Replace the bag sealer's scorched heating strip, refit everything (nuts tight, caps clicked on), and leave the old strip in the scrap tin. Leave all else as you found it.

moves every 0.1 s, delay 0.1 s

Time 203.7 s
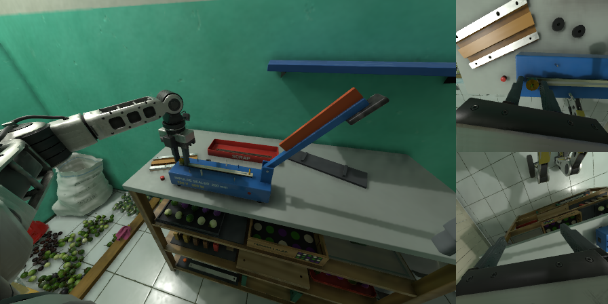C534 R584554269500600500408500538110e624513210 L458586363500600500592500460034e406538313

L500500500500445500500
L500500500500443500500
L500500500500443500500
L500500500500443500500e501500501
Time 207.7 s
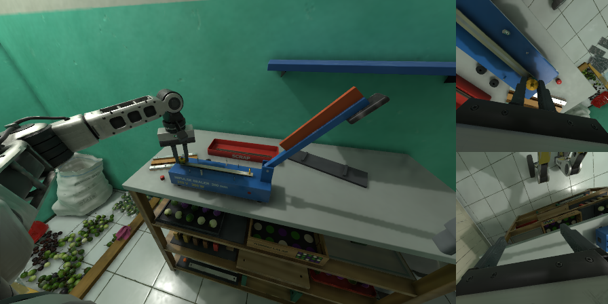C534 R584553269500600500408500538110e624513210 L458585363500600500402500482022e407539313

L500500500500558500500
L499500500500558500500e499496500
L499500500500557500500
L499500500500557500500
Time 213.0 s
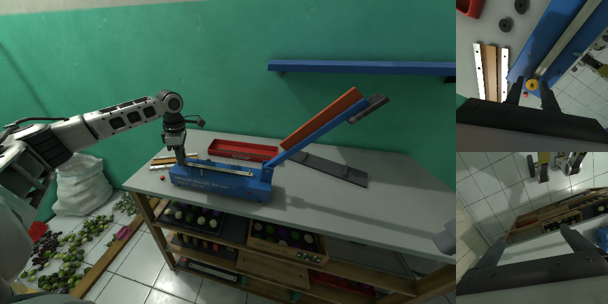C534 R584554269500600500408500538110e624513210 L458585363500600500520500402034e407539313

L500500500
hold
hold
L500500500500504500500
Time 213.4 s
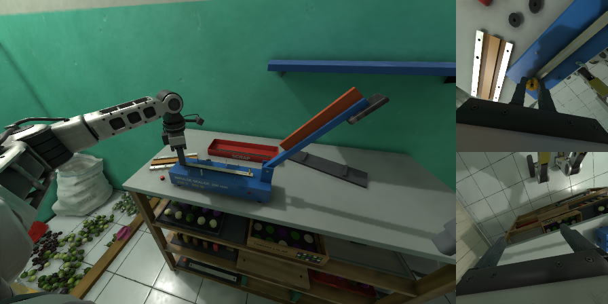C534 R584554269500600500408500538110e624513210 L458586363500600500531500405022e407540313

L500500500500524500500
L500500500500545500500
L500500500500555500500
L500500500500557500500
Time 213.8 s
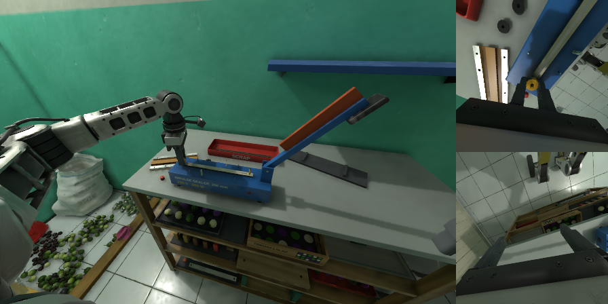C534 R584554269500600500408500538110e624513210 L458586363501600500498500400022e407540313

L500500500500557500500e500497500
L500500500500557500500
L500500500500558500500
L500500500500558500500
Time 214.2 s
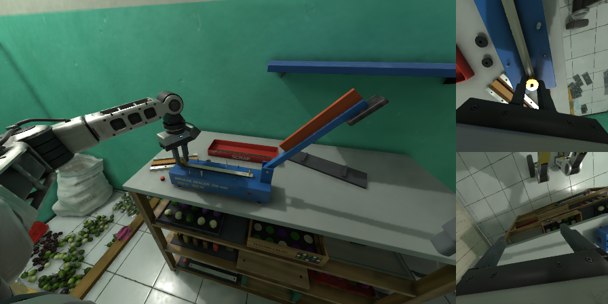C534 R584554269500600500408500538110e624513209 L458587363501600500424500435022e407540313

L500500500500557500500
L500500500500557500500e499496500
L500500500500557500500
L499500500500557500500
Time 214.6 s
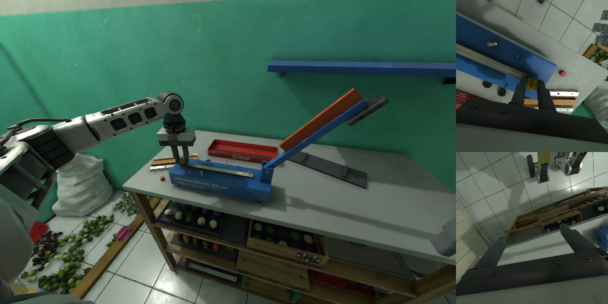C534 R584554269500600500408500538110e624513210 L458586363500600500401500513022e407539313

L499500500500558500500
L499500500500558500500
L499500500500557500500
L499500500500557500500e500498500
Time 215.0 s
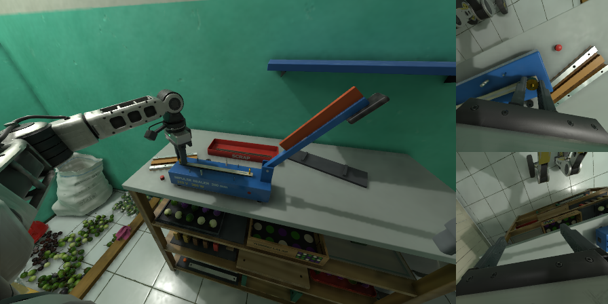C534 R584553269500600500408500538110e623513210 L458585363500600500445500583022e407539313

L499500500500558500500
L499500500500558500500
L499500500500557500500
L499500500500557500500e499496500
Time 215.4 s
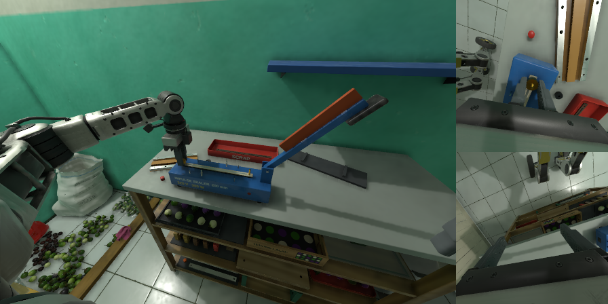C534 R584554269500600500408500538110e624513210 L458586363500600500526500597022e407539313

L499500500500557500500
L499500500500557500500
L499500500500557500500
L499500500500558500500
